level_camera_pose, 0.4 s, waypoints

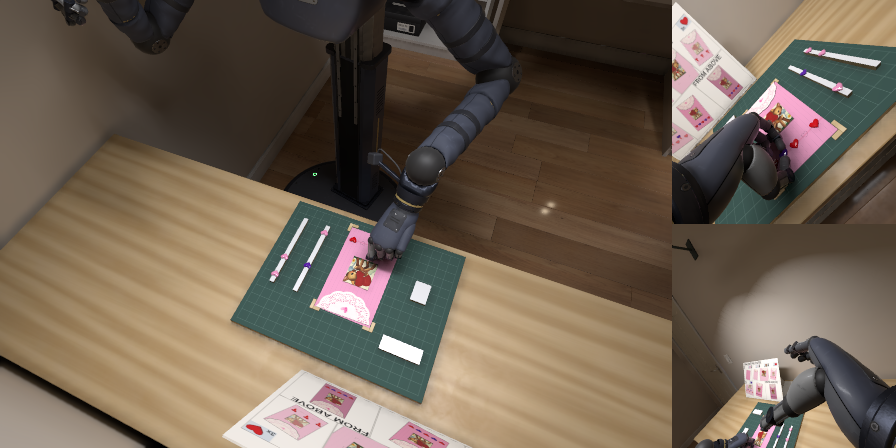R -352 326 634, 81 35 -47, -39 -28 -88, 96, tips 15 -12 123, 21 106 124, 4 106 125, -13 107 122, -28 104 102. L 71 803 443, 0 100 0, 60 0 80, 3, tips 17 -34 106, 18 -58 108, 7 -45 63, -10 -43 56, -22 -42 51. Camera 813, -3 84 54, 100 4 0
R412581408581535453461472412096t500500500i500500500m500500500r500500500l500500500 L518701361500600500560500580003t500500500i500500500m500500500r500500500l500500500

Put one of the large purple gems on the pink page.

L518701361500600500560500580011t500506500i500494499r500501500l501500500
